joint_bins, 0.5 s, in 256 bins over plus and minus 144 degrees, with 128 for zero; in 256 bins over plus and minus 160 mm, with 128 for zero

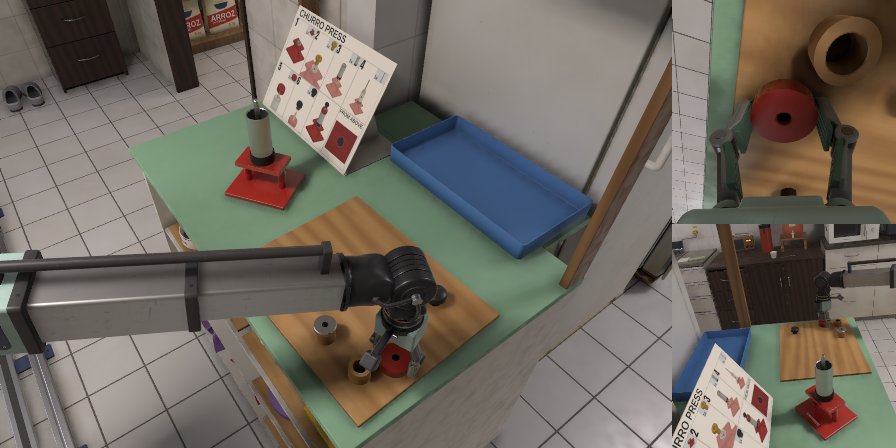R joints 25 83 172 176 0 -83 -46, 776 -339 25, 0 0 -100, -35 94 0, 58. Torso joints 664. Base. Camera 415 -660 833, 41 58 -71, 81 -58 0

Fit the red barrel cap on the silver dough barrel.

127 132 125 125 128 124 129 116 128 128 128 128
